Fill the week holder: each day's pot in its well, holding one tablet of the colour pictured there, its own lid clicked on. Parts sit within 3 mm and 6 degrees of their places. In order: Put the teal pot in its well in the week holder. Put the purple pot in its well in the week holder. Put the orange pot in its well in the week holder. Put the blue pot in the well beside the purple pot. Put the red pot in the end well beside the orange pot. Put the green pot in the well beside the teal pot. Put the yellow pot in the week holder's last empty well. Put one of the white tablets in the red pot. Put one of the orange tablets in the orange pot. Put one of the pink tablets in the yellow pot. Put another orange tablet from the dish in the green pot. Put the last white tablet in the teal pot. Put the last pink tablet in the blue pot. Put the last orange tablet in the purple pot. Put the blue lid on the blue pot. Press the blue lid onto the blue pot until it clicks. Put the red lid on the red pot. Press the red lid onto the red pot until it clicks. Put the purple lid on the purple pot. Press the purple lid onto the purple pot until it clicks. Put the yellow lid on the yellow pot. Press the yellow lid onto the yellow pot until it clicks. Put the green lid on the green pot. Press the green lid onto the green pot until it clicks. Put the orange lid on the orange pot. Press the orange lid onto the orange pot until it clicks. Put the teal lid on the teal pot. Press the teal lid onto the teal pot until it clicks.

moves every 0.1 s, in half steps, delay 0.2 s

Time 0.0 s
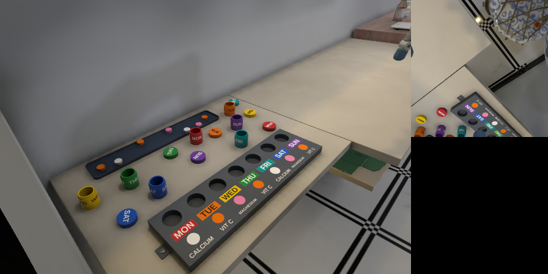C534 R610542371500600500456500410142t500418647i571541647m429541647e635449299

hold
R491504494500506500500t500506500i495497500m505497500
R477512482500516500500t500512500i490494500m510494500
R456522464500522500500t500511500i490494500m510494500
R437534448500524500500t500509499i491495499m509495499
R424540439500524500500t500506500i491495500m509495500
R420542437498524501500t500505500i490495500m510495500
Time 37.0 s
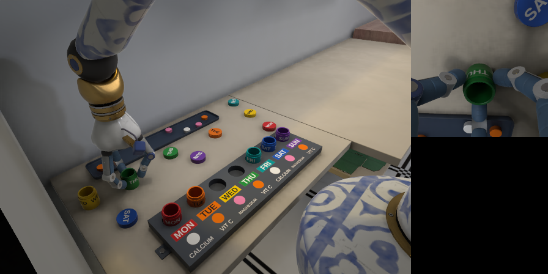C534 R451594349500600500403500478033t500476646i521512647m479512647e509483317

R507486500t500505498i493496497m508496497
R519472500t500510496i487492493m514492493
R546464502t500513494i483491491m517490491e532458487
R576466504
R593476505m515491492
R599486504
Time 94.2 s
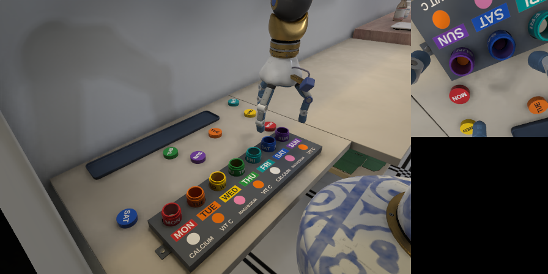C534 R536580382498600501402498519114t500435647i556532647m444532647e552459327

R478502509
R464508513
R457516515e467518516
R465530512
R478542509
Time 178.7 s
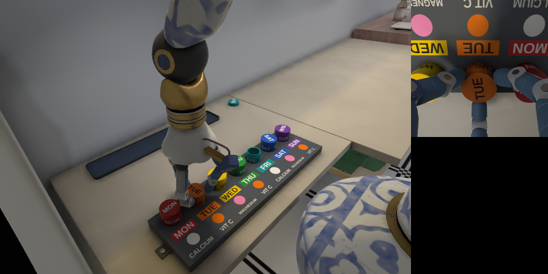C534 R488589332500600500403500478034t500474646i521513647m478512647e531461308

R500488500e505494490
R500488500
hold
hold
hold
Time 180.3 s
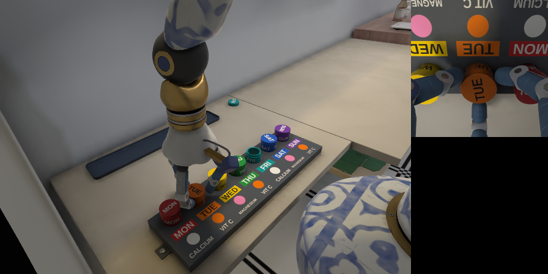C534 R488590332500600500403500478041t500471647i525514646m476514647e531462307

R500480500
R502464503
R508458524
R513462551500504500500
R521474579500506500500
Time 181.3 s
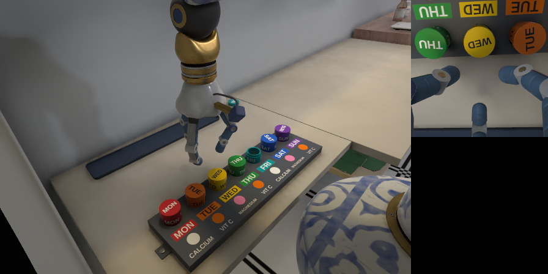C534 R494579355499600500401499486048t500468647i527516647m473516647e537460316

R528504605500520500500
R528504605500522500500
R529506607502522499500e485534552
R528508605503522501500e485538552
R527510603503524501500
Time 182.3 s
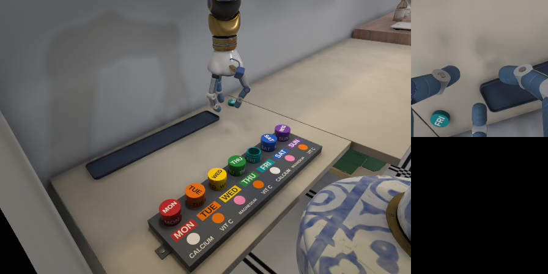C534 R509583412500600500403500524048t500468647i527516647m473516647e533482347

R527524599503512501500
R525526593503510501500
R518526574503508501500
R512520549
R506510525
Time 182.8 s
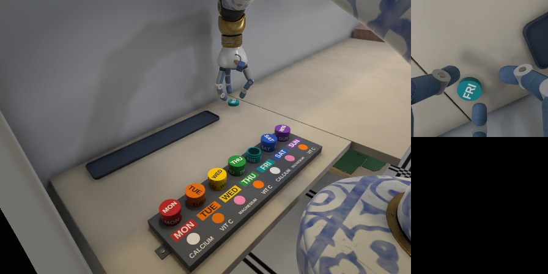C534 R516589438500600499407501536048t500468647i527516647m473516647e537504365

R501502509
hold
hold
R500510500
R501522502
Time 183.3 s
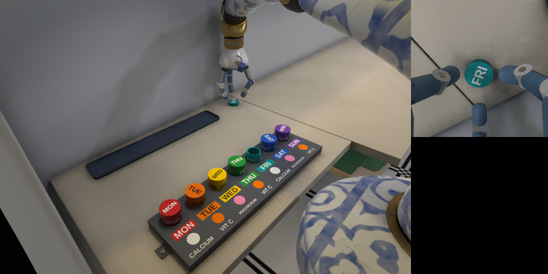C534 R517591443500600500407500537048t500468647i527516647m473516647e539508367

R501530502
R500530500t500503500i498499500m502499500
R500522500t500505500i496498500m504498500
R500512500t500505500
R500504500t500505500i496498500m504498500
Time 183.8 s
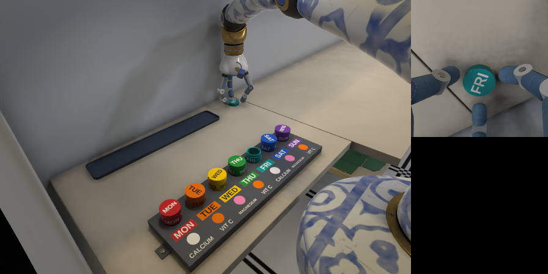C534 R517597443500600500407500537045t500469647i527515647m473515647e538512368

Rt500505500i496497500m504497500
Rt500505500i496497500m504497500
R500500500t500501500i499499500m501499500
R500498500t500505498i493496497m507496497
R501482497t500510495i487493493m514492493
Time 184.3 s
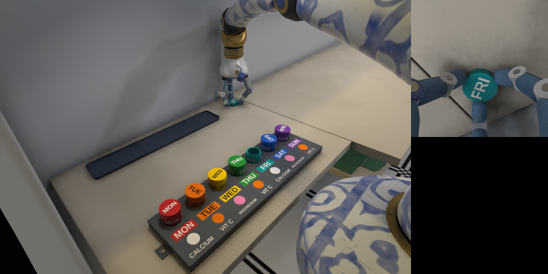C534 R517598443500600500407500537035t500475647i523513647m477513647e538512368

R500464488500496500500t500514494i483491491m517490491
R501448464500492500500i484491492
R502442440500488500500t500512495
R504450415500482500500
R505466402497478499500m516492493e493402432
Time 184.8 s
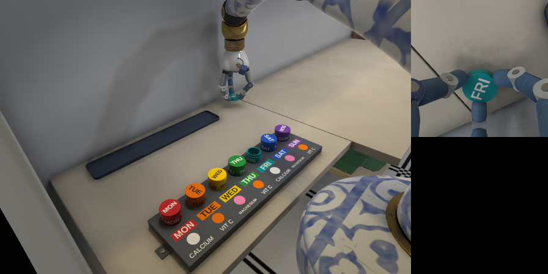C534 R517589436500600501405499532032t500477646i521512646m478512646e538498362

R503480396497476499500
R502492395497474499500
R503498392497472499500
R501500393499472498500
R501500393499472498500
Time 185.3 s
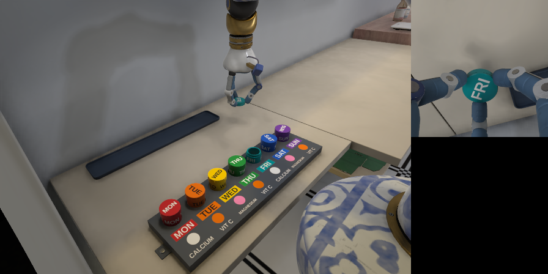C534 R519584409499600501401499510032t500477646i521512646m479512646e538475344

R501500393497474499500
R502500395497476499500
R502500395497478499500
R503500396499480498500
R503502404499484498500
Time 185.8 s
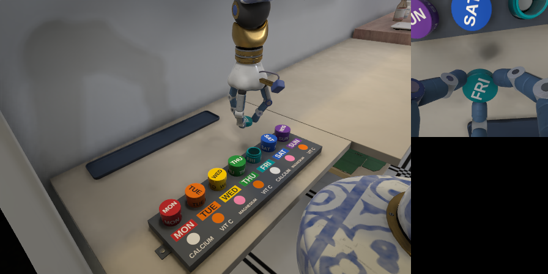C534 R519584381499600501401499487032t500477646i521512646m479512646e543462329

R502504423497490499500
R500506448497494499500
R500504474
Ri484493493
hold
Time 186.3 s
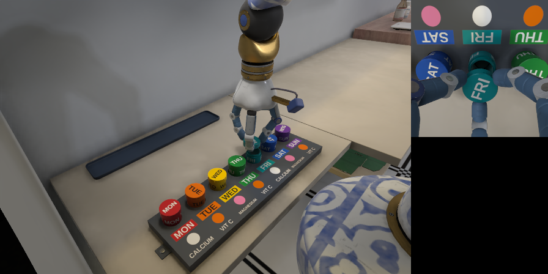C534 R520585363500600501403500478032t500477646i521512646m479512646e546458320

hold
R505508497
R508516495
R505516497
R502512499
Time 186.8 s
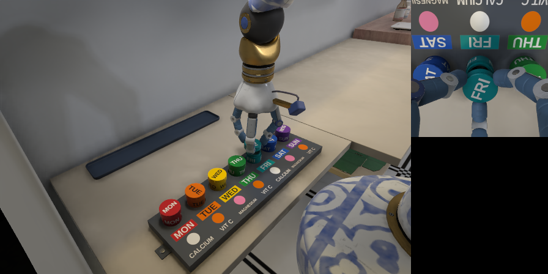C534 R521586362500600500403500478032t500477646i521513646m478512646e546458320

R500510500
R500506500t500509496i488494495m512493494
R500504500t500503499i496498499m504498499
R502504499t500499500i501500500m500501500
Rt500499500i501501500m499501500
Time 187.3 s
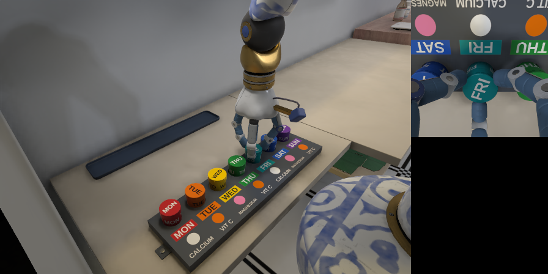C534 R521589362500600500403500478033t500476646i521513646m478512646e545459322

Rt500498500i501501500m499501500
Rt500498500i502501500m498501500
R500500500t500494500i505502500m496502500
Rm496502500
Rt500496500
R500498500t500498500
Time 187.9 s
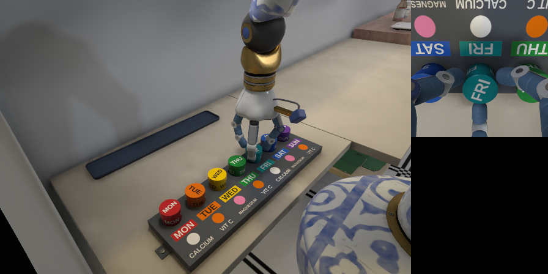C534 R521589362500600500403500478044t500470646i526515646m474515647e545459322

R500492500
R499486498t500502500i498499500m502499500
R499482498t500508500i493496500m507496500
R500482500t500511500i490494500m510494500
R500486500t500511500i490494500m510494500
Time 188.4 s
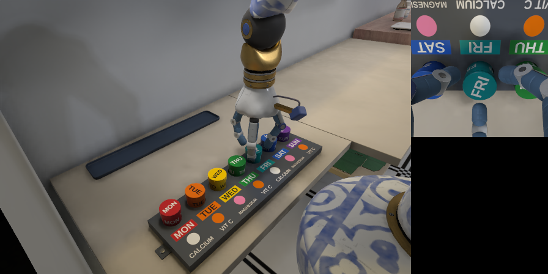C534 R521587362500600500402500478045t500470646i527515646m473516647e545458321

R500492500t500511500i490494500m511494500
Rt500501500i498499499m502499499
Rt500504498i494497497m506496497
Rt500504500i497498500m504498500
R500502500t500503501i498499501m503498501
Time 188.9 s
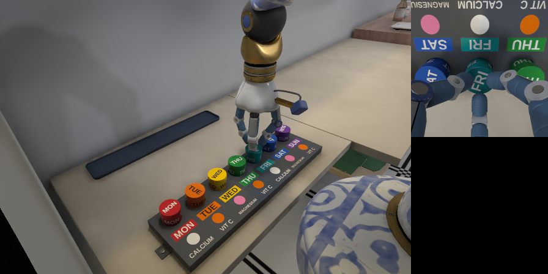C534 R521585362500600500403500478019t500483646i515509646m485509646e547457320

R500504500t500502501i499499501m502499501
R500506500t500504500i497498500m504498500
R500512500t500505500i496498500m504498500
R500516500t500505500m504498500
R500518500t500504500i496498500m504498500
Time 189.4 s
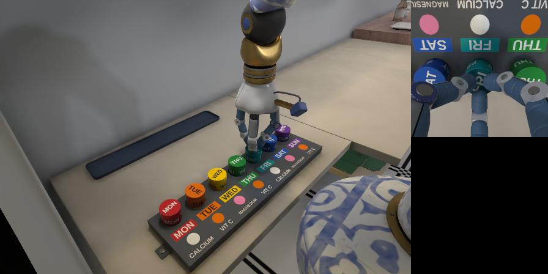C534 R521586362500600500402500478008t500488646i511506646m490506647e547457320

R500526500t500504500m503498500
R500528500t500504501i497498501m503498501
hold
R499520498i497497500
R497514499t500501500i497498500m500498500
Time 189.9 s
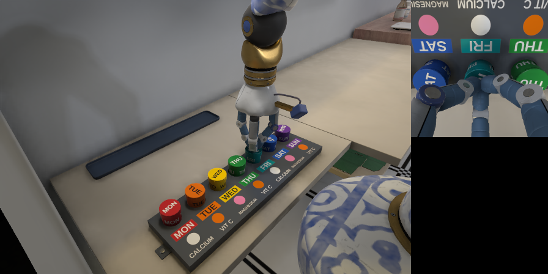C534 R521586362500600501402500478000t500494647i508505647m495505647e546458321

R499506498t500505498i495496497m505495497
R499500498t500507497i493495496m507494496
R500496500t500499498i499499497m501498497
R500496500t500487499i511506499m488506499
Rt500477500i519511500m479511500
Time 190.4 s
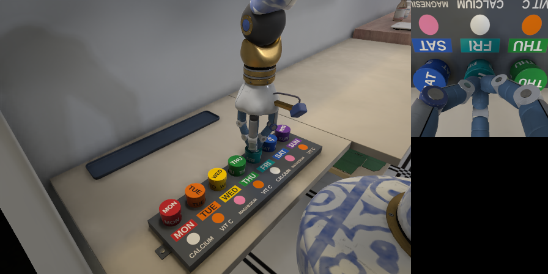C534 R521586362500600500403500478000t500493647i507504647m494504647e546458320

R500502500t500480500i518511501m480511501
R500506500t500486500
R500510500
R500512500
R500514500t500504500i497498500m504498500
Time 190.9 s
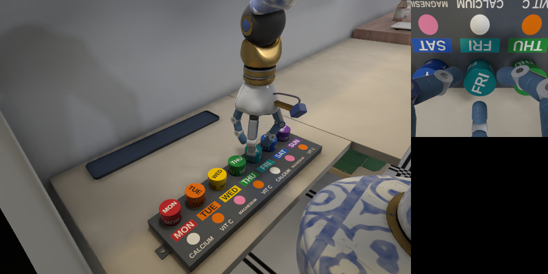C534 R521586362500600500403500478044t500470647i526515647m474515647e546458321

R500512500t500503499i497498499m504498499
R500508500t500506498i493495497m508495497
Rt500503500i497498500m502498500
Rt500503499i497498499m503498499
Rt500505499i494497498m507496498
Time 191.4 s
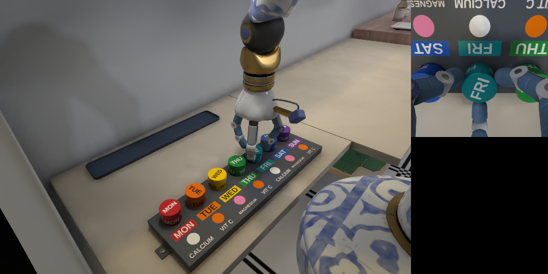C534 R521589362500600500403500478036t500473646i523513645m478513646e545459323

Rt500507497i490495496m511494495
Rm510495496
R500492500
R500486500t500506498
hold
R500496500
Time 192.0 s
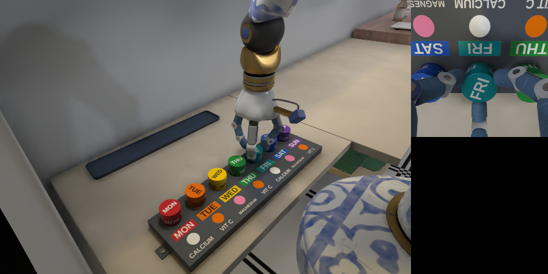C534 R521589362500600500402500478034t500475645i522512645m479512646e545459322

hold
hold
R501506502
R499512503t500504499i493497498m507497498
R498512501t500501499i498499499m502499499
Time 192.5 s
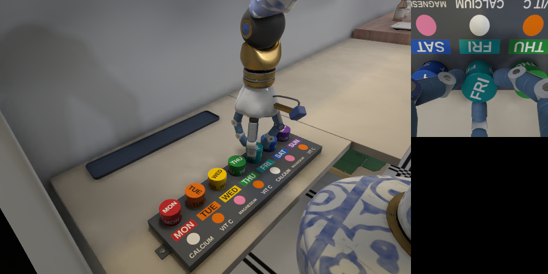C534 R521588362500600500403500478034t500475645i522512645m479512646e546458322

Rt500499500i501500500m499500500
R500502500t500499500i501501500m499501500
Rt500498500i502501500m499501500
Rt500498500i502501500m498501500
Rt500497500i502501500m498501500
R502496499i502501500m497502500
R501482497t500498501i502502501m497502501e505492482
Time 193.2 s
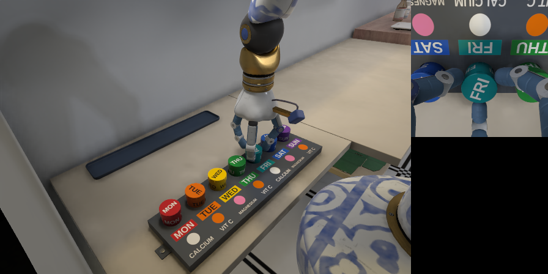C534 R521590362500600500403500478039t500472646i524514646m477513646e544459323

R501464494t500498501i502502501e514484470
R500440481m498501501
R502424466
R503426448m499501500
R504436439i501500500
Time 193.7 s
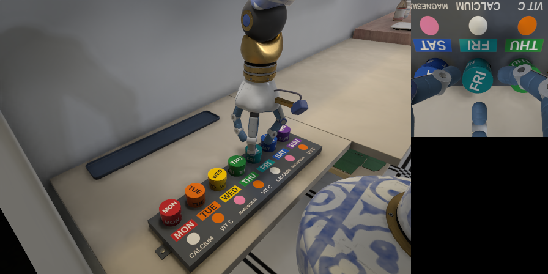C534 R521582361500600500403500478046t500469647i527516647m473515647e548456317

R504456446
R504474457
R500488477
hold
R500500500
